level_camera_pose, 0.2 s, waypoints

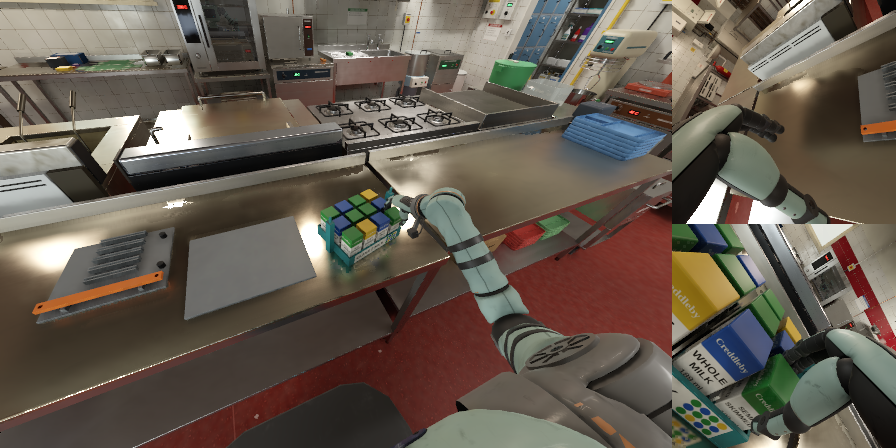R 195 471 513, 0 95 32, -55 -27 79, 50, tips 10 6 105, 19 69 107, 3 70 109. L -612 232 89, 0 100 0, 88 0 -47, 81, tips 13 10 103, 18 -89 104, 3 -90 105. Base. Head -22 41. Camera 568, 2 71 71, 100 -3 0
R549618378500595532445473579050t500500500i500500500m500500500 L347558272500600500588500453081t500500500i500500500m500500500 B500500500 E500500

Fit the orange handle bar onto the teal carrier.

R548615378500595532445473579050i500499500 E501500
